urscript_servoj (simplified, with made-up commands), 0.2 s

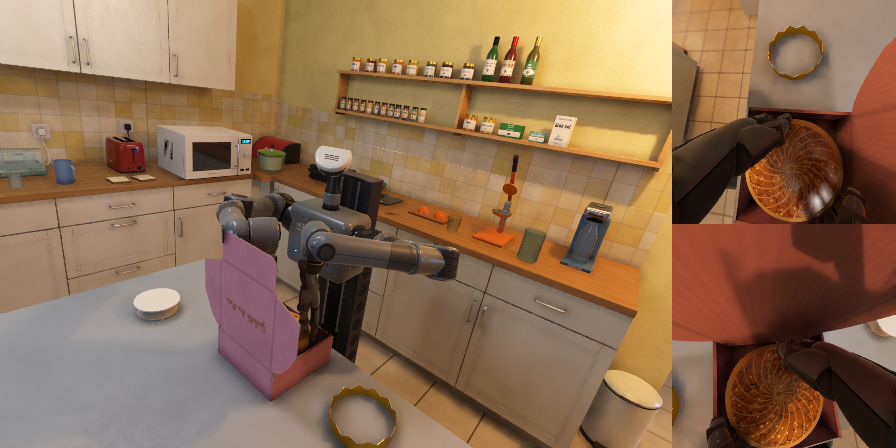R joints 104 12 -70 48 -80 94 -76, 509 215 133, -40 50 -77, 57 -52 -64, 31, tips 62 93 83, 32 136 104, 6 144 110, -21 137 106. L joints 77 95 -60 112 -75 89 -14, 490 230 135, 48 -50 -72, 41 -60 69, 31, tips 62 -93 84, 33 -136 103, 6 -145 110, -21 -136 106. Torso joints 521. Base. Camera 1054 754 677, -76 -55 -34, -62 78 13
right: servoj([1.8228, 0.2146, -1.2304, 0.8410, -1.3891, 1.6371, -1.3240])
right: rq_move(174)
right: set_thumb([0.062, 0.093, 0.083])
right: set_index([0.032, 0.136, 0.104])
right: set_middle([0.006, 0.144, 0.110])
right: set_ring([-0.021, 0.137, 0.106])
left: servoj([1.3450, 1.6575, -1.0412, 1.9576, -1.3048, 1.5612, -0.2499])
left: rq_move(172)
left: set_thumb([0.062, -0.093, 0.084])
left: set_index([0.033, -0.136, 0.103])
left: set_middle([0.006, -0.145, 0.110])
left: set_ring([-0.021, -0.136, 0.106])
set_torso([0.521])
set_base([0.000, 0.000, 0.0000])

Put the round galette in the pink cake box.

right: servoj([1.7780, 0.2151, -1.2471, 0.8843, -1.4014, 1.5910, -1.3046])
right: rq_move(185)
right: set_thumb([0.063, 0.093, 0.083])
right: set_index([0.032, 0.132, 0.107])
right: set_middle([0.006, 0.140, 0.114])
right: set_ring([-0.021, 0.136, 0.105])
left: servoj([1.2971, 1.6626, -1.0575, 1.9902, -1.3347, 1.4884, -0.2416])
left: rq_move(213)
left: set_thumb([0.063, -0.092, 0.084])
left: set_index([0.032, -0.131, 0.107])
left: set_middle([0.006, -0.140, 0.114])
left: set_ring([-0.021, -0.133, 0.108])
set_base([0.000, 0.000, 0.0002])
